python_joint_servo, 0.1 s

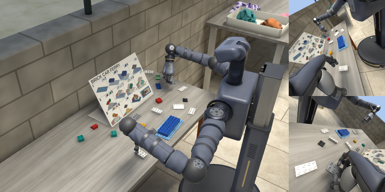R joints 58 53 -43 86 108 -102 -76, 489 -290 61, 0 1 -100, -32 95 1, 15, tips 18 25 107, 18 67 108, 6 44 65, -10 41 58, -21 40 53. L joints 90 95 -73 104 129 -92 -65, 358 420 164, 0 0 -100, -18 98 0, 76, tips 15 -1 124, 24 -93 125, 6 -93 125, -10 -40 66, -21 -39 60. Torso joints 505. Base. Camera -128 1362 1177, 36 -74 -57, -90 -44 0
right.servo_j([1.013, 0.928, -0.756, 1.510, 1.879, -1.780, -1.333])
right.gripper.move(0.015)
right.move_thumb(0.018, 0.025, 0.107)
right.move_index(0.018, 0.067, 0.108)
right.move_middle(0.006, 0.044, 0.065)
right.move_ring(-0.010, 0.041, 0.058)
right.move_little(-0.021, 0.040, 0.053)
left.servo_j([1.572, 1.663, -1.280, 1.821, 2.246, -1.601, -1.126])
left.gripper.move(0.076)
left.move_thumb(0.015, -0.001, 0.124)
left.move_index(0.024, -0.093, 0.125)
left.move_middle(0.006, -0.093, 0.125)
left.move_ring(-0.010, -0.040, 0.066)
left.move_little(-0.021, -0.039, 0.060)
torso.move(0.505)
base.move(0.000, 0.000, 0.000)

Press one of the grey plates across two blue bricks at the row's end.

right.servo_j([1.125, 0.865, -0.926, 1.530, 1.954, -1.859, -1.485])
right.gripper.move(0.001)
right.move_thumb(0.018, 0.030, 0.105)
right.move_index(0.019, 0.061, 0.105)
right.move_middle(0.006, 0.044, 0.063)
right.move_ring(-0.010, 0.041, 0.057)
right.move_little(-0.021, 0.040, 0.052)
left.servo_j([1.572, 1.665, -1.281, 1.823, 2.247, -1.600, -1.127])
left.move_ring(-0.010, -0.040, 0.065)
left.move_little(-0.022, -0.039, 0.059)
